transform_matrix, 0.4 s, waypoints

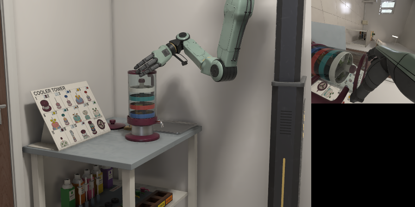R 573 -122 331, 81 14 -57, -17 99 0, 115, tips 19 -21 144, 27 132 145, 5 132 148, -16 125 146. Camera -238 1842 548, 35 -92 -17, -93 -36 -1
matrix: -0.558 -0.169 0.812 0.573 -0.097 0.986 0.139 -0.122 -0.824 -0.001 -0.566 0.331; gripper: 0.115; thumb: 0.019 -0.021 0.144; index: 0.027 0.132 0.145; middle: 0.005 0.132 0.148; ring: -0.016 0.125 0.146

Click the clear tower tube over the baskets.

matrix: -0.556 -0.170 0.813 0.573 -0.101 0.986 0.136 -0.120 -0.825 -0.006 -0.565 0.333; thumb: 0.017 -0.005 0.147; index: 0.025 0.111 0.151; middle: 0.007 0.117 0.150
